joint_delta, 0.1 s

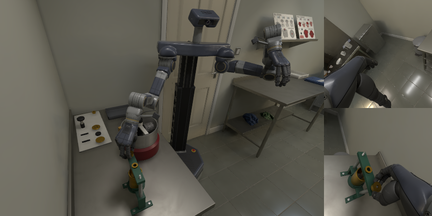R joints 30 57 -14 58 6 -77 10, 653 -446 218, 0 0 -100, 89 -46 -1, 20, tips 14 29 124, 25 65 125, 5 64 125, -10 40 61, -21 39 55. L joints 47 95 -39 94 70 -113 35, 488 253 499, 0 0 -100, -100 0 0, 96, tips 15 12 123, 21 -106 124, 4 -106 125, -13 -107 122, -28 -104 102. Torso joints 649. Base. Camera 1158 -386 734, -86 12 -49, 12 99 4

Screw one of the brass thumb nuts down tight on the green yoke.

R478506491491425479633485t506535483i496482493m500482492r500500498l500500499 L499501500500500500500500 B500500500
